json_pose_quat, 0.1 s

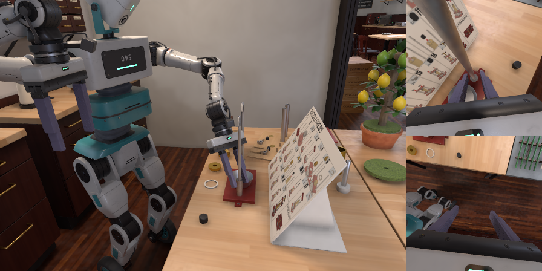R 401 -395 349, 0 0 -100, 37 -93 0, 96. L 634 -12 68, 47 -25 -85, -48 -88 -1, 37. Base. Camera 961 -671 571, -53 75 -41, 83 56 -6
{"right": {"position": [0.401, -0.395, 0.349], "rotation": [0.000, 0.982, 0.187, 0.002], "gripper": 0.096}, "left": {"position": [0.634, -0.012, 0.068], "rotation": [0.065, 0.932, -0.237, 0.267], "gripper": 0.037}, "base": [0.000, 0.000, 0.000]}

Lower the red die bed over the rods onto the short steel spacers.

{"left": {"position": [0.632, -0.011, 0.071]}}
